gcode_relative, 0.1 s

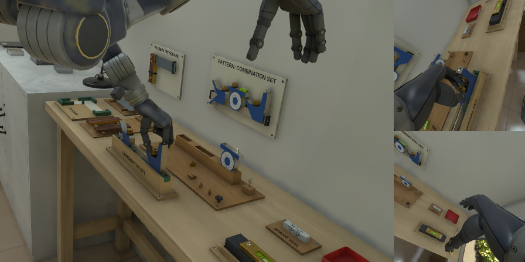R 411 -321 442, 0 0 -100, 100 0 0, 96, tips 15 -12 123, 21 106 124, 4 106 125, -13 107 122, -28 104 102. L 411 64 100, 1 0 -100, -75 66 0, 9, tips 15 -35 124, 24 -60 126, 6 -59 124, -10 -42 56, -22 -41 51. Base. Camera -96 -798 534, 56 75 -34, 82 -56 12

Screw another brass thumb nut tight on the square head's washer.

T2 G91 G1 X0.0 Y0.0 Z0.0 A0.0 B0.0 C0.4 S0.0
T2 M100 (thumb) 0.0 3.5 1.5
T2 M100 (index) 0.1 -3.0 0.6
T2 M100 (middle) 0.0 -1.4 1.4
